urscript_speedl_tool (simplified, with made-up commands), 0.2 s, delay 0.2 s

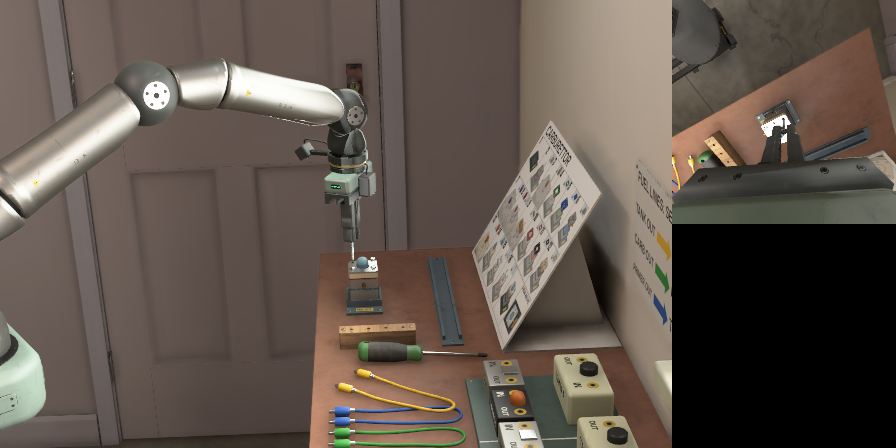R -9 718 1852, 0 100 0, 40 0 92, 8. Base. Camera 845, -2 35 94, 100 5 0

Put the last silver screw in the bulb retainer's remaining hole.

speedl(in_tool([0.000, 0.002, 0.026, 0.00, 0.00, 0.00]), a=5)
rq_move(244)
set_base([0.000, 0.000, 0.00])
